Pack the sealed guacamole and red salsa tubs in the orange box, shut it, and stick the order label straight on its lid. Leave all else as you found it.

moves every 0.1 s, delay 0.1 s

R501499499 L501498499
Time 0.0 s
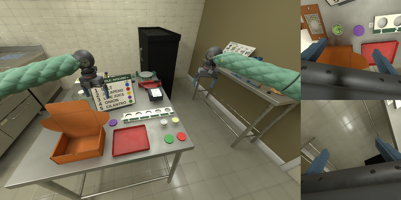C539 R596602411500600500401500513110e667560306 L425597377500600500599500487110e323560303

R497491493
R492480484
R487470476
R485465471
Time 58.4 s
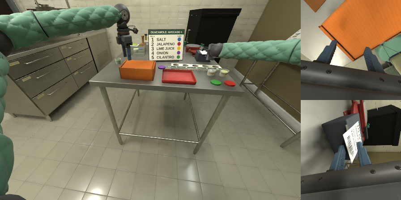C539 R622567485516534593505406534029e653521315 L466557427501600501556501417065e369515344

L487494516501468499500e509497505
L488494516500468500500e510499506
L488494516500468500500e511499507
L488494516501469499500e509500506
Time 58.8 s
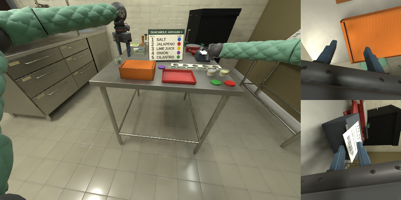C539 R622567485516534593505406534029e653521315 L461555434501600502587500451065e370512344

L489495513501474499500e509500506
L492496509501481500500e510500507
L496497505501489500500
hold
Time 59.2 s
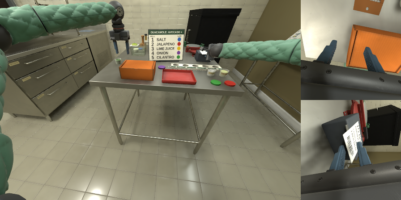C539 R622567485516534593505406534029e653521315 L457553440500600503599500484065e371511344

hold
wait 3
L499499498
hold
hold
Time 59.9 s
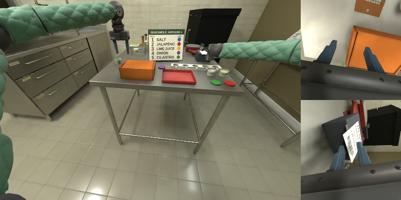C539 R622567485516534593505406534029e653521315 L457553440501600503599500485065e371511344

hold
R500498499500500500472
hold
hold
hold
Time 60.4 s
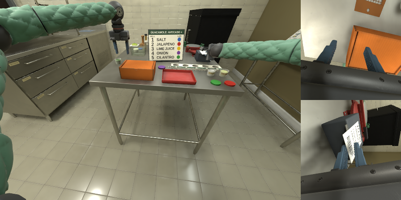C539 R622567485516534593505406534006e653521315 L457554440501600503599500485065e371511344

hold
hold
hold
hold
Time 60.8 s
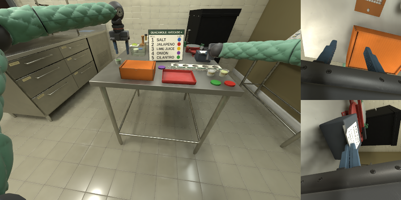C539 R622566485516533593505406532000e653522315 L457554440501600503599500485065e371511344

R500498498
R501489498e490492506
R501474498e489483503
R501458499e487479504
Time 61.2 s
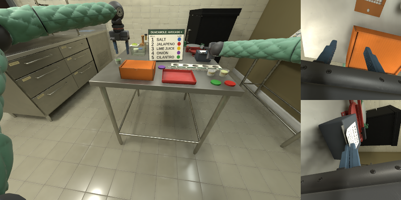C539 R622563485516534593505406533000e653520314 L457554440501600503599500485065e371510344

R492456495e487480504
R478464489e488483503
R465477483e490489504
R455490479500499500500e491493505
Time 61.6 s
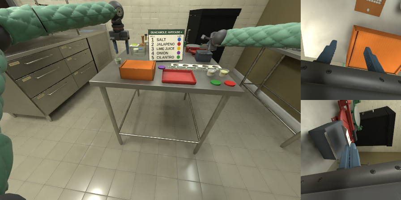C539 R617547482516534593505406534000e651510312 L456553440501600503599500485065e371510344

R451498476e492497506
R451500475e491499508
R452499476e489499509
R450499475e487497510
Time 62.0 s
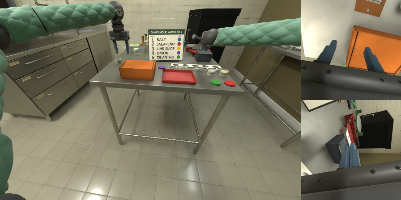C539 R597546473515534593505406534000e650506311 L457553440501600503599500485065e371511344

R450499475e485497512
R451499475e484497513
R452500475e482497514
R451501475e481497514
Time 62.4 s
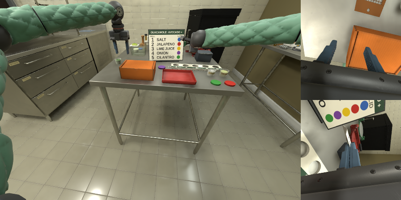C539 R575547463515534593505406534000e646503313 L457553440501600503599500485065e371511344

R451500475e479496515
R451500475500499500500e478496516
R452499475e477496516
R452500475e475498517
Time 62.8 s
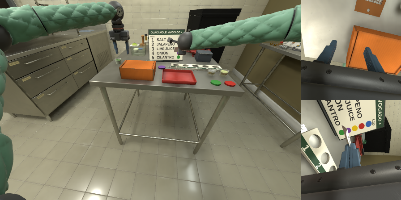C539 R555548453514534593505406534000e639499317 L457554440501600503599500485065e371511344

R451499475e472497517
R452499475e471496517
R452499475e470496517
R452499475e468497518
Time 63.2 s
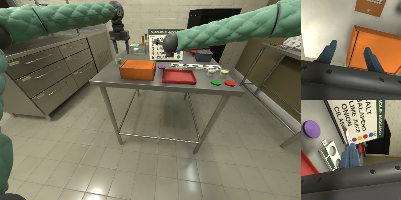C539 R534548443514534593505406534000e629496322 L457554440501600503599500485065e371511344

R453500475e467498517
R452500475e465498517
R452500475e464498516
R452499475e463499516
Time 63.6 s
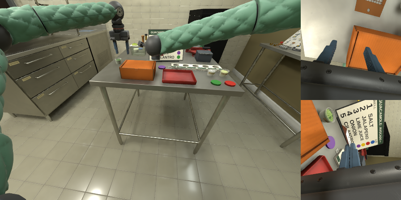C539 R513548433514534593505406534000e616492328 L457554440501600503599500485065e371511344

R453499475500499500500e462500515
R452500475e460500514
R457500478e462501513
R464499481e467503511
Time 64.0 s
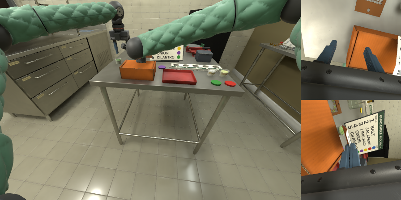C539 R492549423513534593504406534000e601489333 L457553440501600503599500485065e372510344

R478498487e478504508 L501498499
R491499494
hold
hold
